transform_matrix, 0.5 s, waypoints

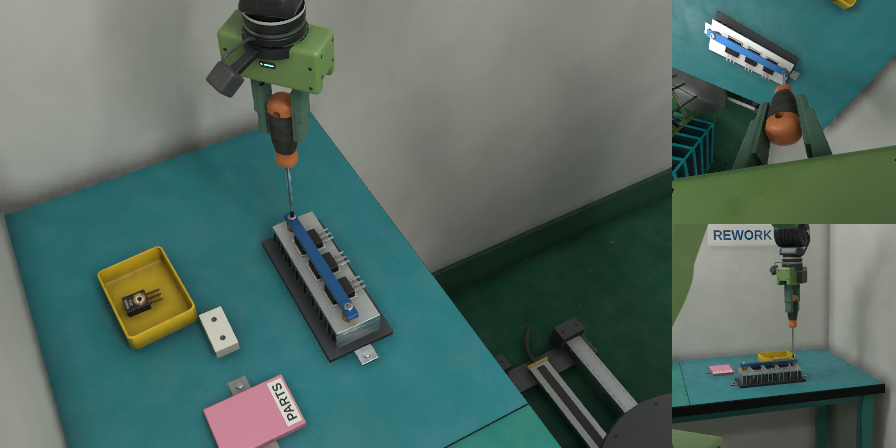R 793 -55 216, 0 0 -100, 98 -19 0, 31. Base. Camera 625 533 769, 12 -64 -76, -99 -17 -1
matrix: 0.194 0.981 -0.001 0.793 0.981 -0.194 0.000 -0.055 0.000 -0.001 -1.000 0.216; gripper: 0.031
base: 0.000 0.000 0.000

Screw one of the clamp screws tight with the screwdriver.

matrix: 0.847 0.531 -0.004 0.794 0.531 -0.847 -0.003 -0.055 -0.005 0.000 -1.000 0.212; gripper: 0.001
